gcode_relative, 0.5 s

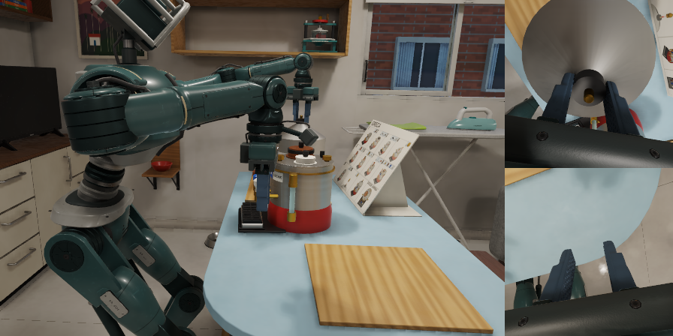R 371 -342 191, 0 -1 -100, -15 -99 1, 34. L 550 362 274, 0 0 -100, 79 -62 0, 35. Base. Camera 325 -1038 428, 3 97 -24, 100 -3 2

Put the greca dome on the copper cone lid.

T2 G91 G1 X-16.7 Y-122.1 Z58.9 A0.0 B0.0 C0.0 S25.6
